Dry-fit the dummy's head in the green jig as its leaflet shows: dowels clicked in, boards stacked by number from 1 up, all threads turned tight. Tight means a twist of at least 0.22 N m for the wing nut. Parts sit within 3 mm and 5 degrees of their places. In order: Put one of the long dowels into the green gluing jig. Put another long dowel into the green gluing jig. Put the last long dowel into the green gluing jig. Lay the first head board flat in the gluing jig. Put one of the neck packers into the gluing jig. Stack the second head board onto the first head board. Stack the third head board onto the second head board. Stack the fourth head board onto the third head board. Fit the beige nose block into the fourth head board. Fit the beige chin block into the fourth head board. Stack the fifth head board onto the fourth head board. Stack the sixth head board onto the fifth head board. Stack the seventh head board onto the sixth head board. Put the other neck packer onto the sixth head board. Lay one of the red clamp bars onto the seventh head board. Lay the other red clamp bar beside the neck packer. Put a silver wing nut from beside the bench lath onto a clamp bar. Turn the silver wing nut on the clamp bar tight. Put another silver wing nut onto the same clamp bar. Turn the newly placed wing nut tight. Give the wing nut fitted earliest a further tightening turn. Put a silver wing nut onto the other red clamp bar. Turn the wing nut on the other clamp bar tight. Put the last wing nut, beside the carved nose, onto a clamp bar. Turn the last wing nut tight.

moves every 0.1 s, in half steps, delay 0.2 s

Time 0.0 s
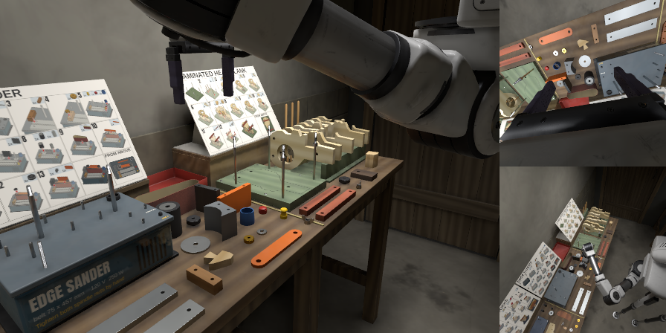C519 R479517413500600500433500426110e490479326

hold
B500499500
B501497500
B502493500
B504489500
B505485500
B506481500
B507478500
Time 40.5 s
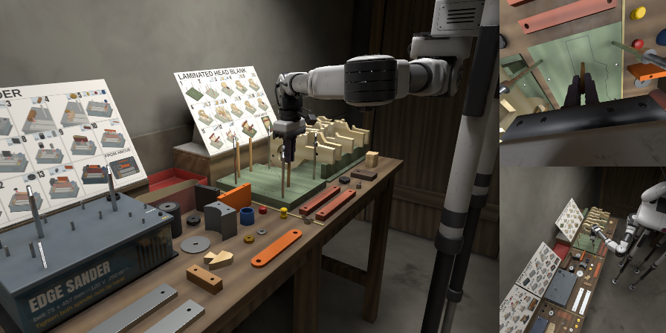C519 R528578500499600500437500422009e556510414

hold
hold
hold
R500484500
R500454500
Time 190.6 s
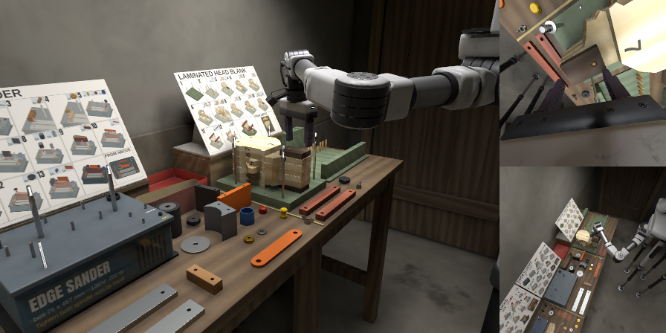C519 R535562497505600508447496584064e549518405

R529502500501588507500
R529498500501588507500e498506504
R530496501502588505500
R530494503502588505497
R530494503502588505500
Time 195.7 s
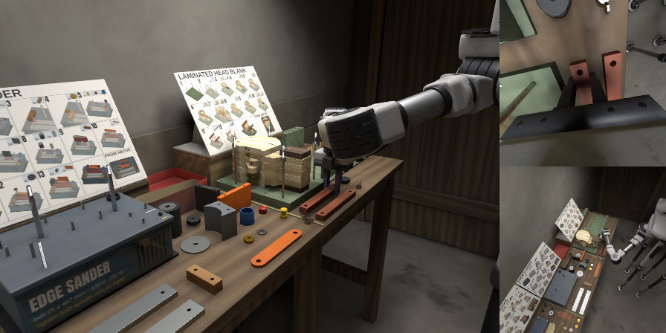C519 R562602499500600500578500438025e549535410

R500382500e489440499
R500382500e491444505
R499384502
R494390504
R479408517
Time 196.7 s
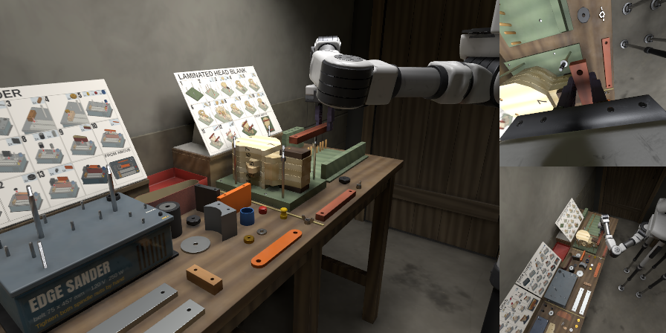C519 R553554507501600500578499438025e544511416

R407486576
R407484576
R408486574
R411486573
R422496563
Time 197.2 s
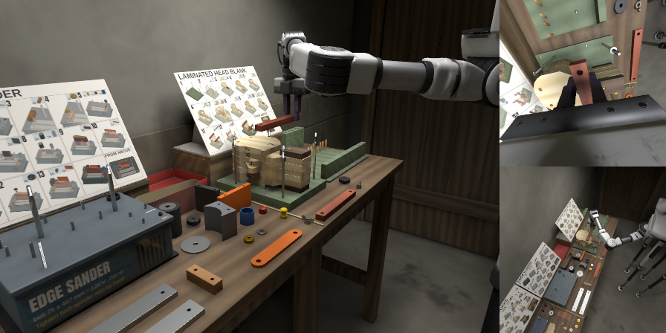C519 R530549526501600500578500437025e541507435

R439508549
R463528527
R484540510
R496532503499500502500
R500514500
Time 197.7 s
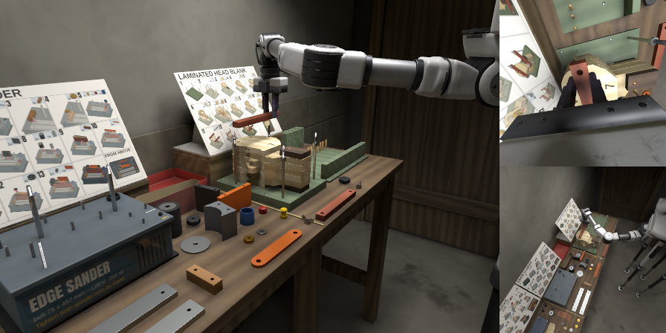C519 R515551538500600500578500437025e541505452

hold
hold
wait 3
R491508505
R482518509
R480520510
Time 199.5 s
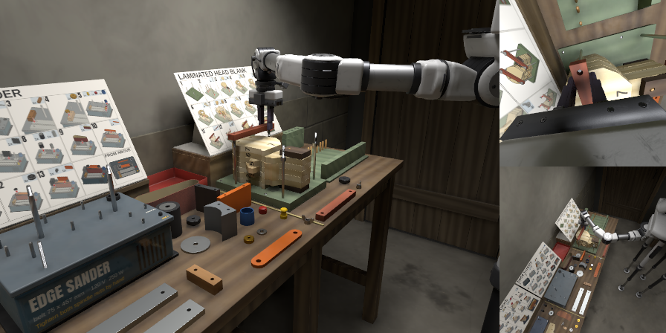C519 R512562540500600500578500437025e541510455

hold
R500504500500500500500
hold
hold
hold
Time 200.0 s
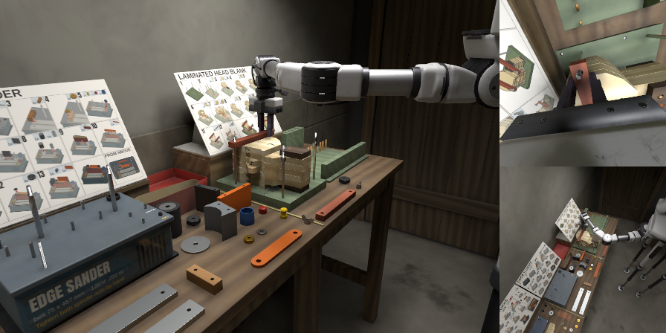C519 R511567540499600501578501437032e541514454

hold
hold
R504472495
R510448487
R532446460
R555468431500500500503
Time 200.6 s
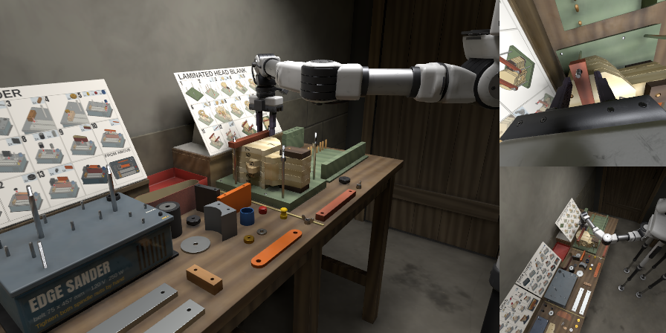C519 R512563539500600501578501437042e541514454

R568484412
R570490407
R572494408e510512399
R575496407e515514401
R575496407
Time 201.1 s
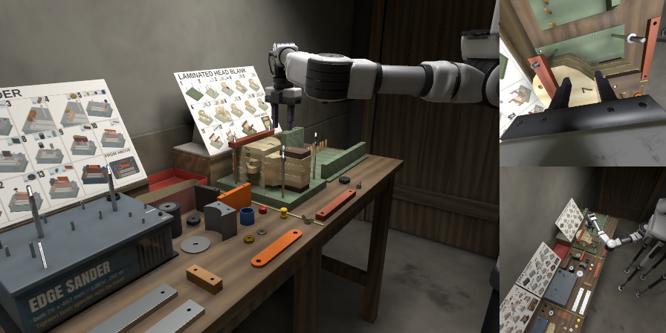C519 R526557521499600501578502437045e541510434

R573496406
R572496408
R570500411e539474408
R565516418e542474416
R556536427
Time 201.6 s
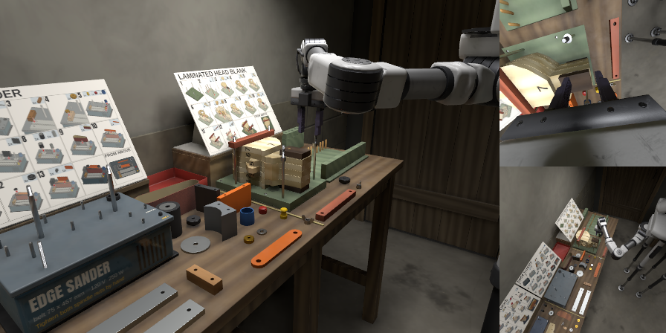C519 R545556498499600501578501437045e547512410

R546562444
R536584457
R528600464
R524606467
R522602473
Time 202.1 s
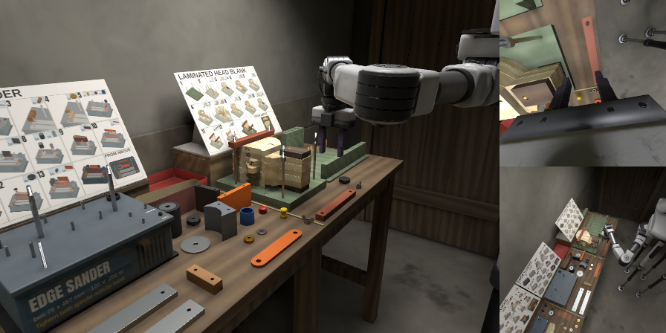C519 R557570482499600500578501437045e556514393

R519592478
R512576488
R504558495e507534499
R501532498
hold
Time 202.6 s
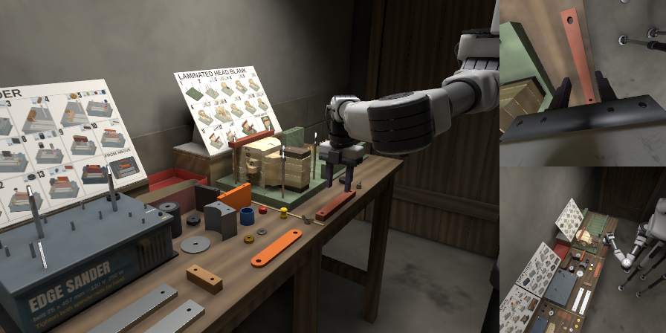C519 R561593477499600500578500437045e561525387

R500500500
hold
hold
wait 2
R498520499
R498540499
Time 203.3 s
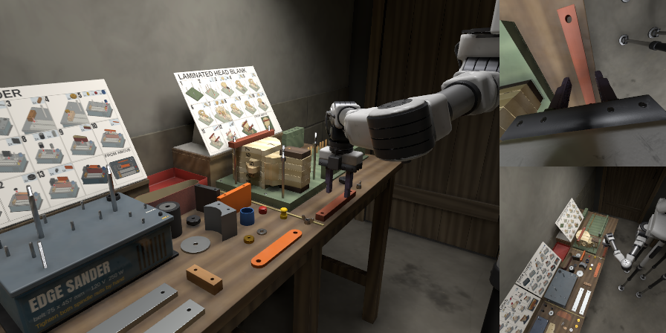C519 R561596477499600500578500437045e561528387

R497548501
R499542502
R500526500
R501510498500498500500
R500500500
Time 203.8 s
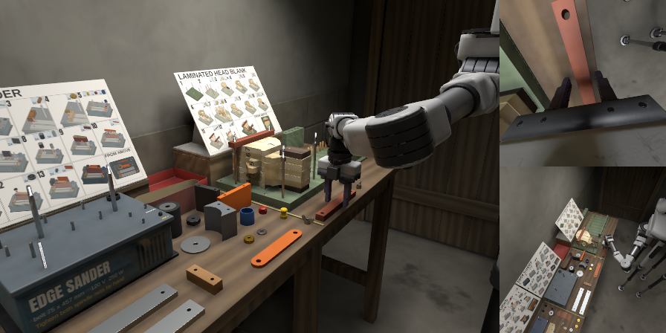C519 R560604477499600500578500437045e561531387

R500500500500500500460
R500500500500500500460
R500500500500500500460
hold
hold
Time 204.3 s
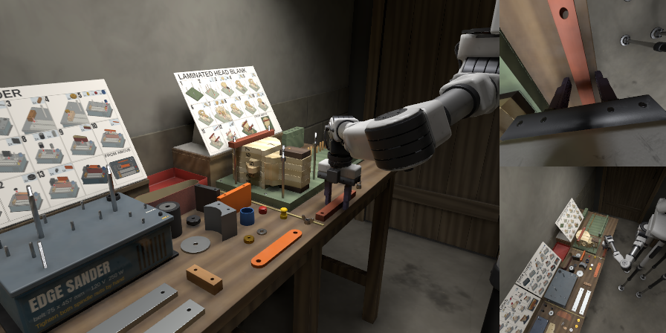C519 R561606476500600500578500438045e561532387

R500500500500500500470
hold
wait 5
R499472502
R496442505e496478500
R485418513
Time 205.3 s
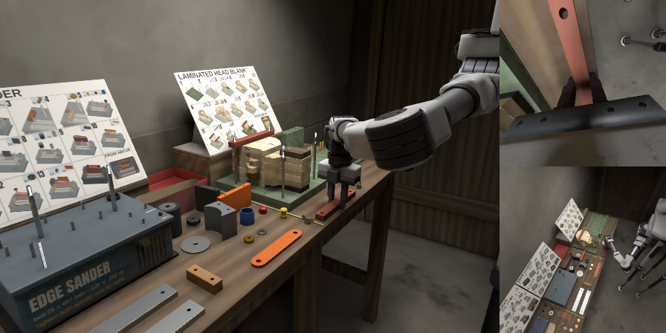C519 R561606476499600500578500438025e561532387

R475410521
R467406529
R464404530
R464404530e477454531
R467404529e478458532
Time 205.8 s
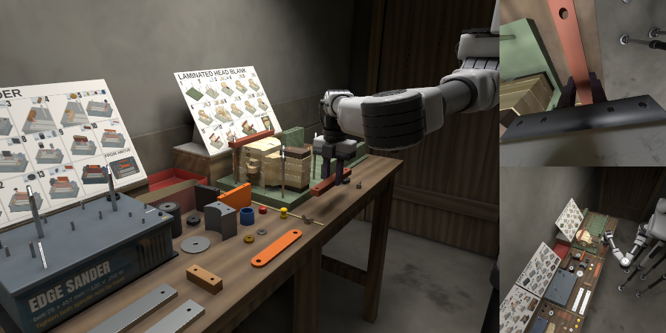C519 R556586480499600500578500438025e558523390

R466406530
R463406531
R457410535
R454420538
R460446534
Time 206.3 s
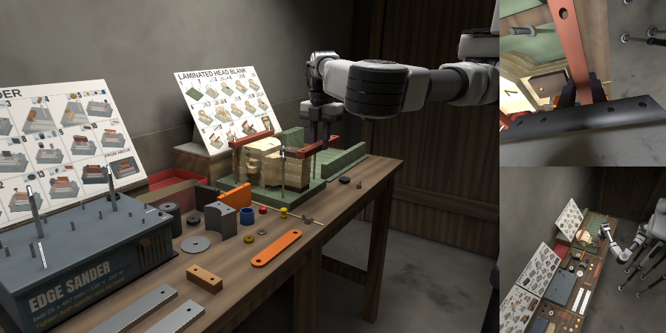C519 R547562488500600500578500438025e552511398

R470476526
R484510515
R493530506
R500528500
hold
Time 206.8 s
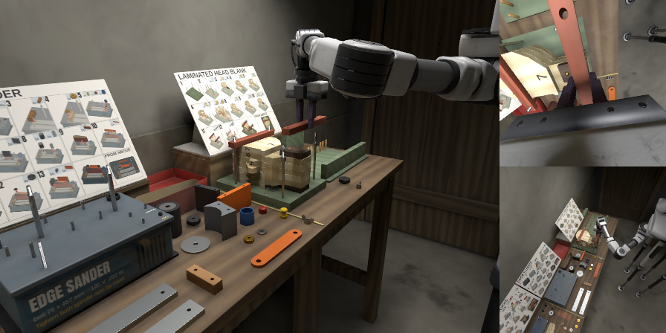C519 R539551496500600500578500438025e549505406

hold
R500500500500502500500
hold
hold
hold
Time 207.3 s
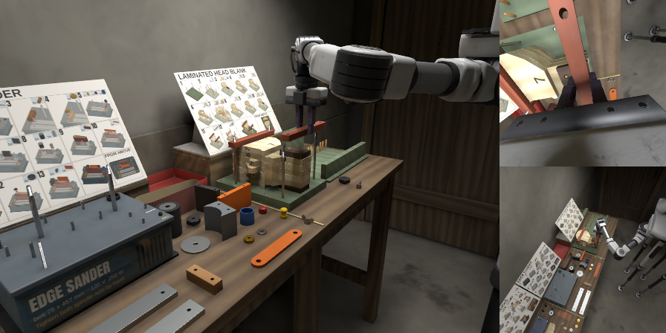C519 R539554496500600500578501437025e549506406

R495508502500498500500
R487518505
R486520507
R489516506
R494514504
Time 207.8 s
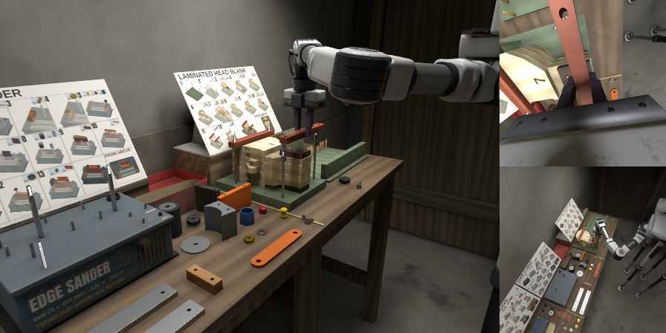C519 R537557496500600500578500438025e548507407

R497514501
hold
hold
hold
R500520500
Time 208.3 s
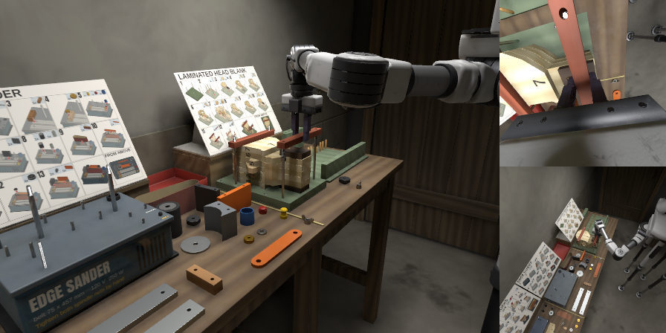C519 R536560497500600500578500438025e548509407

R500538500
R502540501
R500526500500500500517
hold
hold
R500500500
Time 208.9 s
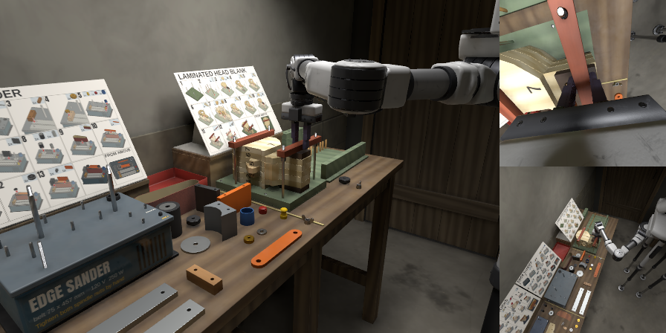C519 R536566497500600500578500438025e548512407

hold
hold
R502474496
R501450487500500500507
R499446455500502500500
R500464420500504500509e536492433
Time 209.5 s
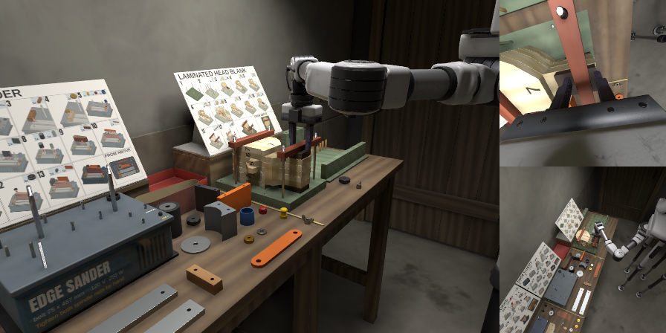C519 R536565497500600500578500438042e548512407

R498486400500504500500e550506413
R500508396500504500500e557516412
R499528398500506500500e561524416
R500542405e563530423
R501566423498504499500
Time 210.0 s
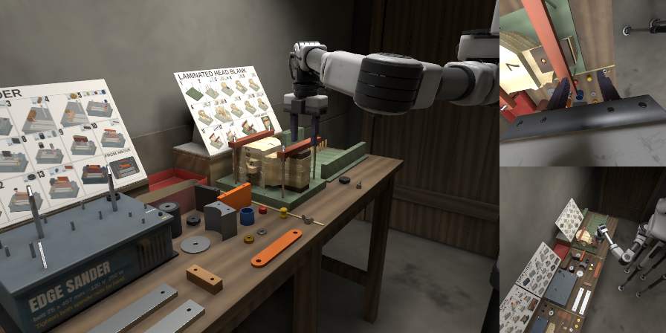C519 R536558478499600501576501435051e557510390

R500586443
R500598453500504500500
R499598455
R499592460
R499582469e526542486
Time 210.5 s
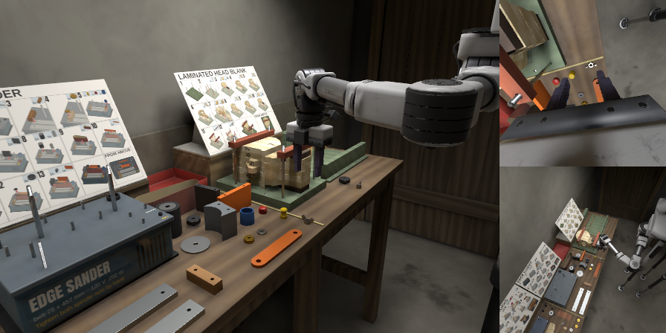C519 R536576460500600500574501433051e571520376

R499568484500502500500e516538494
R501554494
R500530500
hold
R500500500
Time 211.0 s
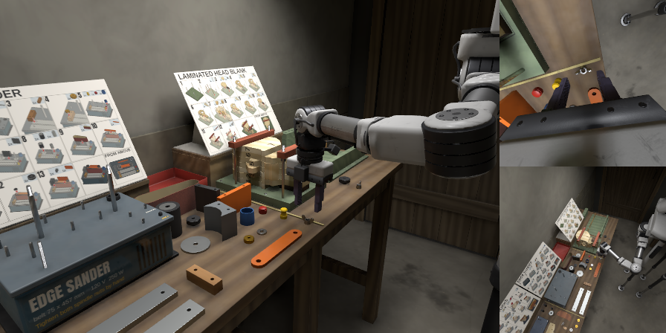C519 R536596453500600501573501432051e577530372

hold
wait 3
R500516500498498499500
R500532500498496499500
R500540500
R500534500
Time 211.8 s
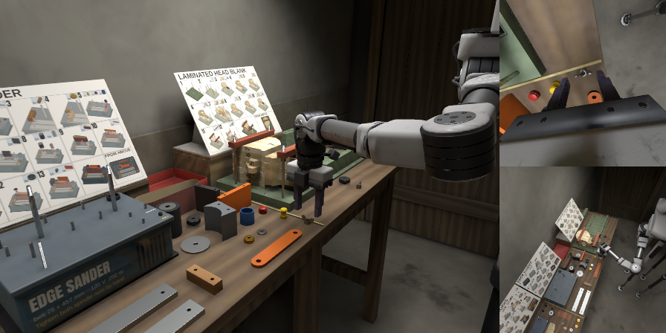C519 R536599453500600500574500432051e577531372

R500520500
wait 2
R500500500500500500460
R500500500500500500460
R500500500500500500460
hold
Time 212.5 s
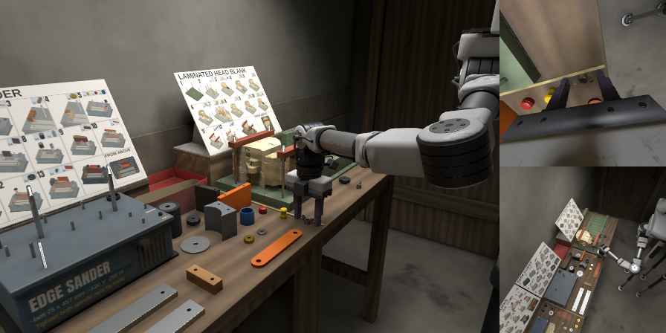C519 R536605453500600500574500433051e576533373

R500500500500500500460
R500500500500500500490
R500500500500500500490
R500500500500500500490
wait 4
R500470500
R500438504500496500500e498478495
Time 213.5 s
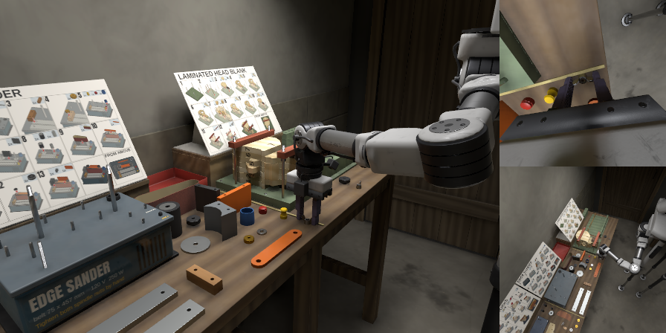C519 R536605453500600500574500433036e576533373

R498408514500488500500
R495398524500482500500
R494392532500478500500
R493392534500476500500
R492392536500474500500
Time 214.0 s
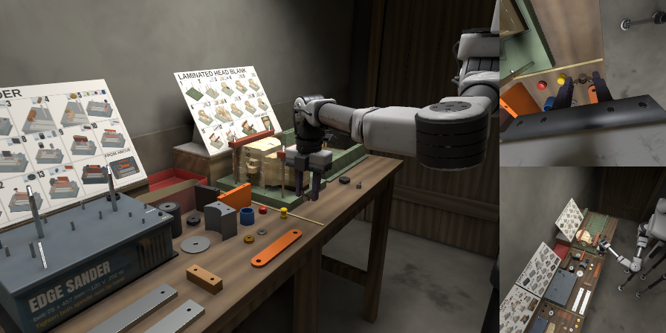C519 R535586456499600500580500440036e574527374

R491394538500472500500e465452532
R491406547500466500500
R488422558500458500500
R484446576500448500500
R480464590500436500500
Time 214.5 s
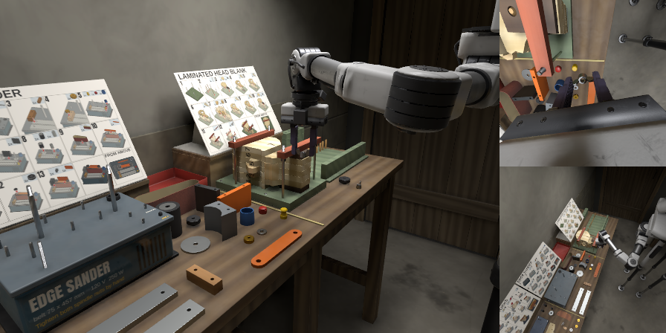C519 R533560467499600500593501463036e565514381

R478478603500428500500
R478484609502422501500
R476488612502420501500
R476488612502420501500
R476490612502420501500
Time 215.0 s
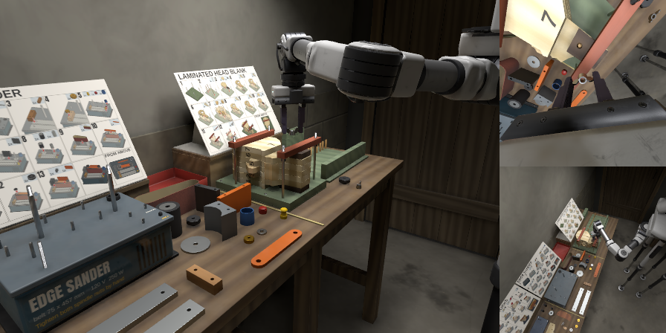C519 R528552491500600500598500522036e551505402

R476490612501420503500
R477490611499420502500
R477490611499420502500
R476488612501420503500
R475492610501422503500
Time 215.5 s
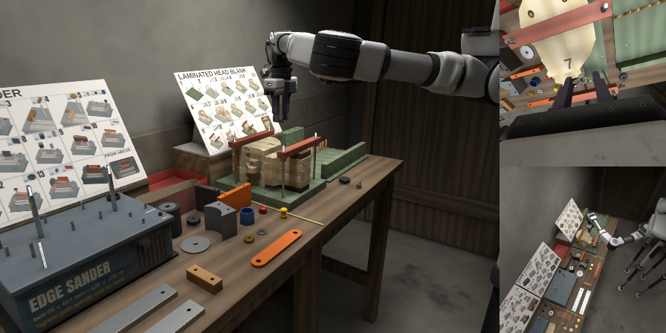C519 R522549520500600499561500580036e543499429

R479500592501434503500
R483514569502450501500
R488530539502472501500
R496542514502488501500
R499530502
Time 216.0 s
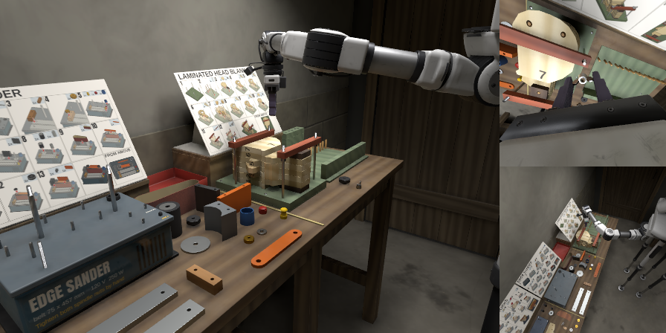C519 R517549543500600500509500600036e543497455

R500512500
hold
hold
hold
hold
hold
